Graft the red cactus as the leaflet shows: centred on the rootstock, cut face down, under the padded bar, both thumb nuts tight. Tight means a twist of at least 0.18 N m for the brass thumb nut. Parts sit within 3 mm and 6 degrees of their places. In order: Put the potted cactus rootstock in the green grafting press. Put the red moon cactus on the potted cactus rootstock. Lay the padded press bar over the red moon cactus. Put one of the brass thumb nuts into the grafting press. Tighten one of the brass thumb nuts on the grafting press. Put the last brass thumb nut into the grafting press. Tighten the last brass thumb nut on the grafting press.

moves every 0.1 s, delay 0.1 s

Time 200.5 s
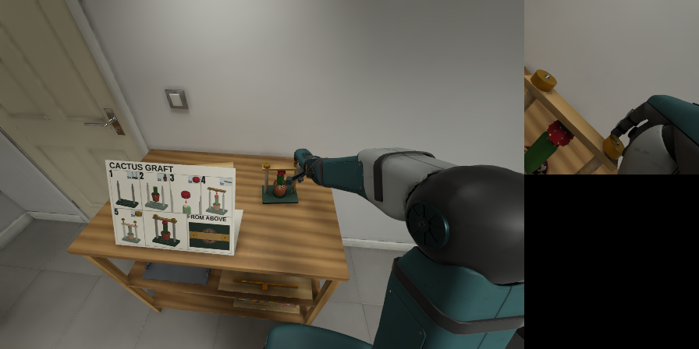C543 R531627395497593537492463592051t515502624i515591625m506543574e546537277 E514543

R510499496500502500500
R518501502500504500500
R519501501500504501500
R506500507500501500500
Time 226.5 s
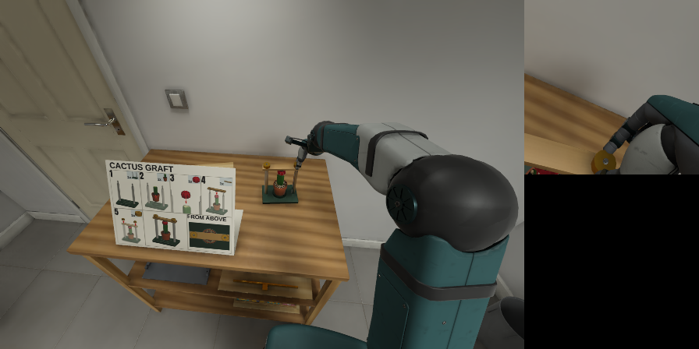C543 R532623400474596505529503596010t511529624i515563625m507545563e546541286 E514543

hold
Rt511518495
hold
Rt506509498i501492498
Rt499500500i500499500
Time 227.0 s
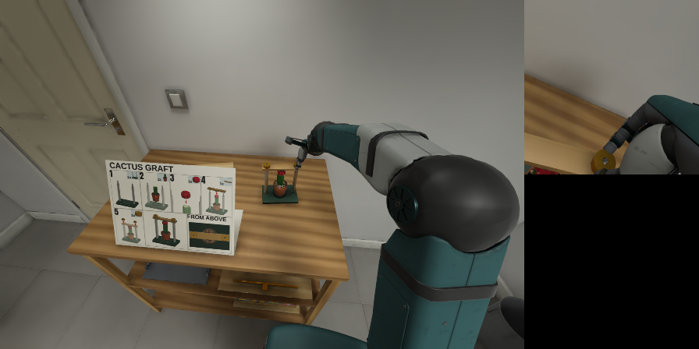C543 R532623400474596505528503596010t512530624i515564625m507545563e546541286 E514543

Rt499498500i500502500
Rt500496500i500504500
Rt502493500i500506500m500500502
Rt503494500i500506500m500499506
R500500500500500500500t503497500i500503500
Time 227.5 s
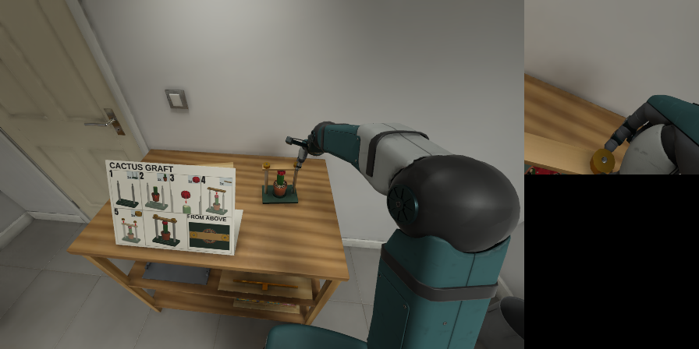C543 R533623400474596505529503596018t512524624i515570626m507545564e546541286 E514543

Rm499500506
R499500501499495497500t502501500m499500506
R498499501498487490500i500499500
R497499501498477484500
